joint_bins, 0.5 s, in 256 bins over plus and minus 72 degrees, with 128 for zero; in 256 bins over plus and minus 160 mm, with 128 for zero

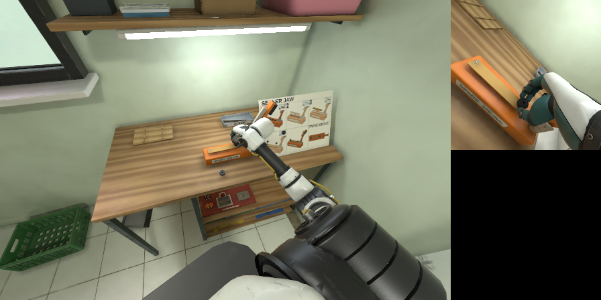R joints 9 40 102 31 -62 13, 517 -431 885, 14 -1 -99, 99 -7 14, 19, tips 15 30 124, 24 64 125, 6 64 125, -10 40 64, -21 40 57. Torso joints 348. Base. Head -34 45. Camera 75 -51 1449, 56 -39 -73, -56 -83 2

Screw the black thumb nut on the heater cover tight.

148 89 110 42 92 191 10 128 129 128 128 127 128 128 128 128 128 128 125 128 128 126 128 128 128 128 128 128
